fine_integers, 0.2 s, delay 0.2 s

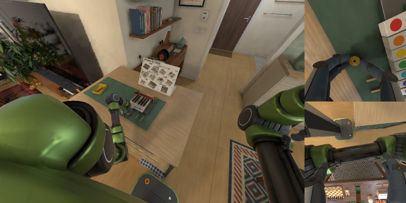R 270 -206 1447, 0 0 -100, 100 0 0, 126, tips 0 -75 146, 12 74 147, -12 74 147. L 445 487 921, 0 0 -100, 88 -48 0, 26, tips 0 22 145, 12 -22 146, -12 -22 147. Base. Head 30 48. Camera 102 41 1663, 58 33 -75, 50 -87 0
27036,-20600,144695,-22209,-22209,35,12610,0,-7484,14560,1152,7361,14675,-1151,7361,14675,44539,48712,92146,-27026,-15983,-22,2625,0,2152,14487,1151,-2192,14586,-1152,-2174,14655,0,0,0,5225,8382

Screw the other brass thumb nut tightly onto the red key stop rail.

27035,-20614,144692,-22205,-22206,29,12610,0,-7483,14560,1151,7360,14675,-1152,7360,14675,44518,48730,91679,-27023,-15986,-40,2864,0,2324,14510,1152,-2213,14623,-1152,-2273,14686,9,20,5,5223,8382
